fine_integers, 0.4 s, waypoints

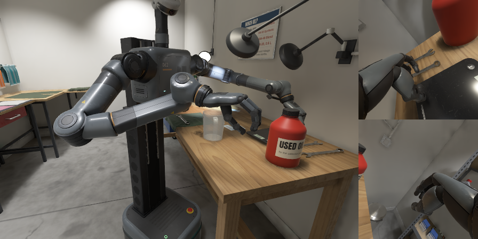R 533 -169 223, 56 10 -82, 81 13 57, 20, tips 17 29 124, 25 65 125, 6 65 124, -14 66 121. L 593 371 74, 0 0 -100, -90 43 0, 19, tips 18 -22 107, 26 -71 109, 6 -44 75, -13 -40 66. Base. Camera 667 -636 389, -60 74 -31, 78 63 0
53266,-16917,22263,17367,20439,6438,1960,1721,2855,12353,2511,6462,12477,560,6468,12432,-1424,6551,12087,59262,37107,7420,16770,-26553,-67,1925,1765,-2165,10720,2617,-7090,10859,560,-4389,7529,-1308,-3985,6628,0,0,0

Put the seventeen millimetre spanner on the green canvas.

53266,-16916,22267,17367,20440,6440,1961,1721,2854,12352,2511,6462,12477,560,6468,12432,-1424,6551,12087,71921,31746,4384,15485,-27339,-45,1871,1757,-2151,10716,2608,-7097,10854,560,-4391,7540,-1325,-3983,6639,-2,0,-5
